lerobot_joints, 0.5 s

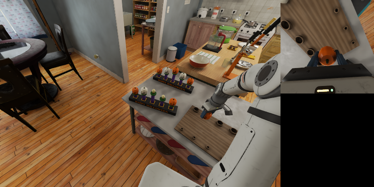R joints 1 29 110 0 41 -45, 560 -8 137, 0 0 -100, -70 71 -1, 53. Torso joints 551. Base. Camera -4 188 745, 63 33 -71, 46 -89 0
{"j1.pos": 0.8, "j2.pos": 28.9, "j3.pos": 109.6, "j4.pos": -0.4, "j5.pos": 41.3, "j6.pos": -44.9, "grip.pos": 48, "t1.pos": 550.9, "forward.pos": 0.0, "left.pos": 0.0, "turn_left.pos": 0.0}

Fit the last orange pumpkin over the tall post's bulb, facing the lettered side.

{"j1.pos": -12.3, "j2.pos": 27.5, "j3.pos": 103.9, "j4.pos": -0.1, "j5.pos": 48.5, "j6.pos": -42.5, "grip.pos": 46, "t1.pos": 550.9, "forward.pos": 0.0, "left.pos": 0.0, "turn_left.pos": 0.0}
